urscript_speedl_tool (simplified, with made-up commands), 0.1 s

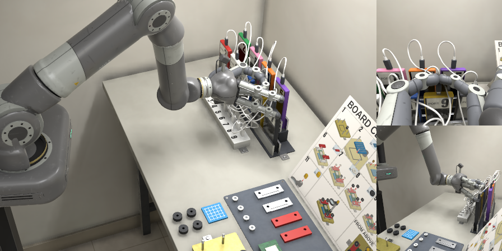R 231 1058 1378, 95 6 30, 30 3 -95, 0, tips 0 -12 158, 30 126 156, 0 7 160, -30 126 156. Base. Camera 1251, 0 67 74, 100 -1 0

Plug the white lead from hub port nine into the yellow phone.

speedl(in_tool([-0.022, 0.005, -0.023, -0.01, -0.05, 0.00]), a=5)
rq_move(254)
set_thumb([0.000, 0.000, 0.000])
set_index([0.000, 0.000, 0.000])
set_middle([0.000, 0.000, 0.000])
set_ring([0.000, 0.031, -0.033])
set_base([0.000, 0.000, 0.00])
